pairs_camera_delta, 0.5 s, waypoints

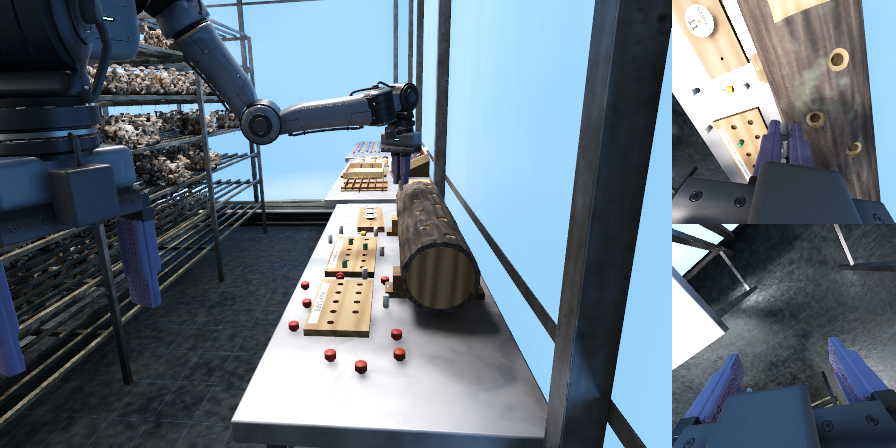R -188 69 324, 4 96 28, -50 26 -83, 94. L 172 -118 1152, 4 95 29, 81 14 -57, 11. Base. Camera 381, -4 -96 -28

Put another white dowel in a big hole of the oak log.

R: position x=+0 y=+0 z=+0 | L: position x=+36 y=-13 z=-12 rotation rx=-0.9 ry=+0.8 rz=+0.5 grip=-11
